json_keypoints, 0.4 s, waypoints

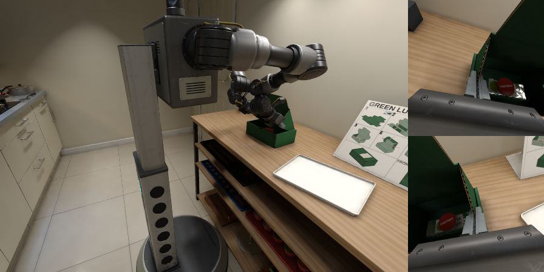R 557 -107 120, 78 0 -63, 0 -100 -1, 2. L 555 106 123, 78 2 -63, 3 -100 1, 2. Base. Camera -210 -781 499, 39 82 -42, 90 -43 -1
{"right": {"points": [463.5, -107.4, 195.5, 556.8, -95.7, 120.3, 556.8, -118.0, 120.0]}, "left": {"points": [461.4, 104.0, 197.9, 555.2, 94.7, 122.8, 554.6, 117.1, 122.7]}, "base": [0.0, 0.0, 0.000]}

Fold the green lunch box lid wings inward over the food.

{"right": {"points": [464.5, -106.9, 195.4, 558.1, -84.0, 120.2, 557.6, -130.3, 119.8]}, "left": {"points": [461.2, 104.3, 196.3, 554.6, 96.0, 120.7, 554.1, 116.4, 120.6]}, "base": [0.1, 0.0, 0.000]}
